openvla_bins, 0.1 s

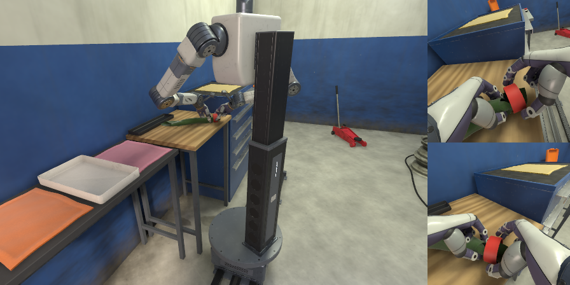R 17 -173 1523, -61 74 28, -9 -41 91, 65, tips 15 7 125, 24 87 126, 7 87 126, -10 41 65, -21 39 60. L -27 -155 1524, 39 83 40, 8 41 -91, 15, tips 15 -29 124, 24 -57 125, 6 -62 125, -9 -40 65, -21 -39 59. Base. Camera 1343, -3 -91 -41

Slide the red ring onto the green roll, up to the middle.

133 127 128 128 128 128 173 128 128 128 128 128 128 128 128 128 128 128 128 128 128 128 128 128 128 128 128 128 33 128 128 128 128 128 128 128 128 128 128 128 128 128 128 128 128 128 128
